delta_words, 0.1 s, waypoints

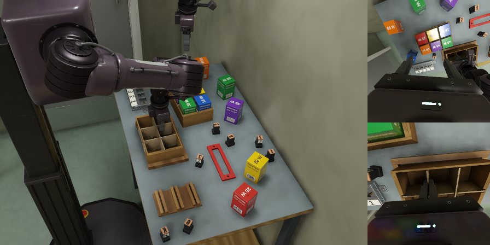R -78 997 973, 0 100 0, 30 0 -95, 2. L 20 735 1174, 0 100 -1, -6 -1 -100, 80. Base. Camera 1867, 1 71 71, 100 -1 0

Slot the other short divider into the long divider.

R right 0 open 20 L right 1 tipaway 0 B500501500
